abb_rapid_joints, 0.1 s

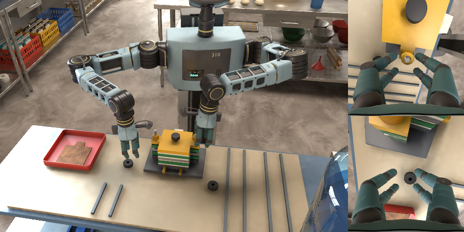R joints 79 77 -78 119 -89 88 -140, 410 -303 76, 2 7 -100, 100 3 2, 34, tips 19 -25 130, 19 25 131, -19 23 130, -19 -24 130. L joints 108 12 -99 90 -70 79 -107, 430 -48 140, -2 -11 -99, -100 5 1, 35, tips 19 26 131, 19 -25 131, -19 -24 131, -19 24 130. Torso joints 671. Base. Camera 1270 -171 897, -79 2 -61, 4 100 -1
T_ROB_R: MoveAbsJ [78.9,77.2,-78.4,118.9,-89.4,88.3,-140.2], vmax, fine, tool0;
T_ROB_R: g_MoveTo 33.8;
T_ROB_R: Set_thumb [18.7,-25.5,130.4];
T_ROB_R: Set_index [18.6,24.6,130.6];
T_ROB_R: Set_middle [-18.6,23.5,130.4];
T_ROB_R: Set_ring [-18.6,-23.9,130.3];
T_ROB_L: MoveAbsJ [107.6,12.1,-98.8,90.2,-70.2,78.9,-107.1], vmax, fine, tool0;
T_ROB_L: g_MoveTo 35.0;
T_ROB_L: Set_thumb [18.5,25.9,130.9];
T_ROB_L: Set_index [18.6,-25.2,130.7];
T_ROB_L: Set_middle [-18.6,-24.4,130.6];
T_ROB_L: Set_ring [-18.6,24.5,130.5];
Set_torso [671.0];
Set_base [0.0,0.0,0.0];

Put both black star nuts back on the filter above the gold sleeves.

T_ROB_R: MoveAbsJ [78.2,75.0,-79.5,114.6,-93.1,90.2,-147.7], vmax, fine, tool0;
T_ROB_R: g_MoveTo 38.6;
T_ROB_R: Set_thumb [18.7,-27.5,131.6];
T_ROB_R: Set_index [18.6,27.0,131.8];
T_ROB_R: Set_middle [-18.6,27.1,130.7];
T_ROB_R: Set_ring [-18.6,-27.2,130.6];
T_ROB_L: MoveAbsJ [111.1,7.0,-100.2,86.8,-68.4,83.5,-93.0], vmax, fine, tool0;
T_ROB_L: g_MoveTo 29.8;
T_ROB_L: Set_thumb [18.5,24.9,130.9];
T_ROB_L: Set_index [18.6,-25.2,131.7];
T_ROB_L: Set_middle [-18.6,-25.4,130.6];
T_ROB_L: Set_ring [-18.6,25.5,130.5];
